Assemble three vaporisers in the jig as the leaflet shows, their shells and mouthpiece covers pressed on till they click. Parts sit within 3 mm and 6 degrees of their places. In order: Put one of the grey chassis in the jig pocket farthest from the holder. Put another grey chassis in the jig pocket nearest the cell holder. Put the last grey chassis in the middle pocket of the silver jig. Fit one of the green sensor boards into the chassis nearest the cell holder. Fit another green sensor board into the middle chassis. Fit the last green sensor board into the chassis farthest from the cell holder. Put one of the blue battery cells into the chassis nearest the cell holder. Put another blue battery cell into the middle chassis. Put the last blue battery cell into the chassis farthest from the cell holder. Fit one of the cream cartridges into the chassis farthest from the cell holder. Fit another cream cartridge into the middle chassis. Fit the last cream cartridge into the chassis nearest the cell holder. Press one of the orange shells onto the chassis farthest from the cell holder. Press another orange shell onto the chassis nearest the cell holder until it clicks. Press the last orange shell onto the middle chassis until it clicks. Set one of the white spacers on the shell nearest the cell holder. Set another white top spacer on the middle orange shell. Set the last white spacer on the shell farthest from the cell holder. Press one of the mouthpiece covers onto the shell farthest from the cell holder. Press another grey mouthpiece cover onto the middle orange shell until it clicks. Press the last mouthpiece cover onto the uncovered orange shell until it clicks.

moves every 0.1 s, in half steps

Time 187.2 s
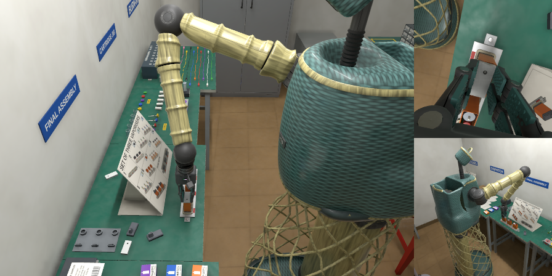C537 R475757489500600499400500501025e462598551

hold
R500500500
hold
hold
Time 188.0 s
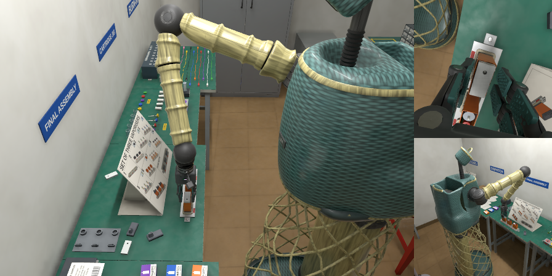C537 R475757489500600499400500501038e462597551

hold
hold
R496488495
R487472488500502500500
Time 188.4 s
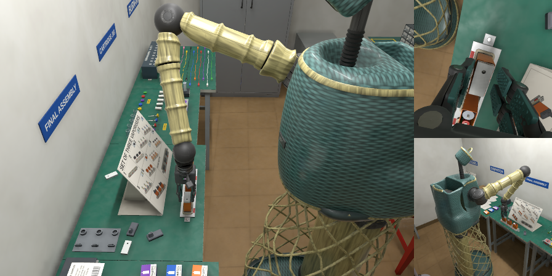C537 R474755488500600499400500501038e462597551

R466460474500508500500
R444456462501512502508e508462476
R427454451500516500500e506470478
R418454448500518500500e505482485
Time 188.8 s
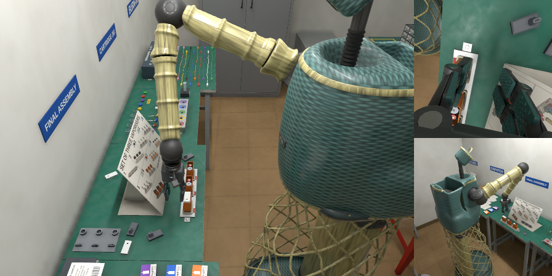C537 R461745480500600500401500511046e464589547

R411458449500518500500e502490489
R408460452500516500500e498498490
R405460454500516500500e496504491
R403464456500518500500e494512491
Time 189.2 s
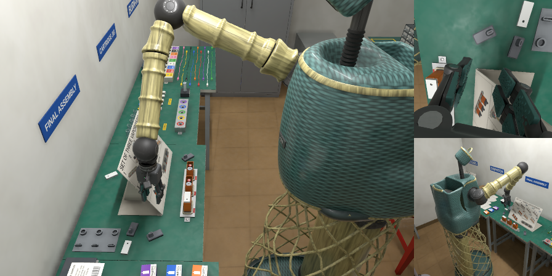C537 R443738471500600500403500522046e464588545

R400470464501518502500e492518490
R397474472501518502500e490522491
R393480484498518501500e488526492
R393488495498516501500e486534492
